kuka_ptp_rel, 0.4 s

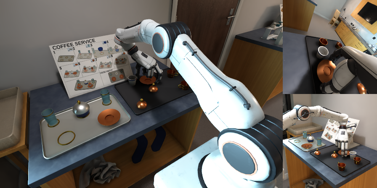R joints 1 60 49 -68 121 96, 710 -119 832, 0 -1 -100, -71 -71 1, 101, tips 21 6 177, 34 128 178, 8 128 178, -14 57 88, -30 57 79. Torso joints 459. Base. Camera 20 311 1348, 69 -38 -62, -50 -87 -2

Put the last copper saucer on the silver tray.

PTP_REL {A1 -2.01, A2 -6.98, A3 4.13, A4 -2.55, A5 5.37, A6 -2.73}
GRIP(85.9)
SET_ring({ring_x -0.3, ring_y 1.3, ring_z -4.3})
SET_little({little_x -0.7, little_y 1.2, little_z -3.3})
